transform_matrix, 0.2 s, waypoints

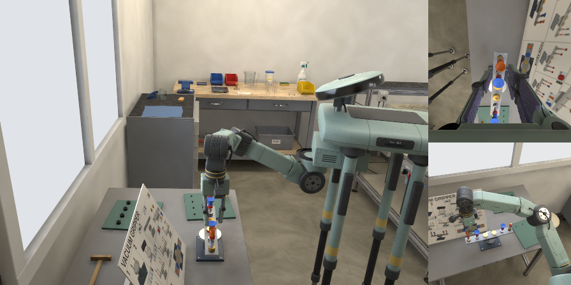R 540 464 219, 0 0 -100, 94 34 0, 33. Base. Camera 345 1441 860, 19 -91 -36, -98 -22 4
matrix: -0.340 0.941 0.002 0.540 0.941 0.340 0.003 0.464 0.002 0.003 -1.000 0.219; gripper: 0.033
base: 0.000 0.000 0.000

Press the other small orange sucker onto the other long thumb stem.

matrix: -0.341 0.940 0.003 0.544 0.940 0.341 0.004 0.420 0.003 0.005 -1.000 0.230
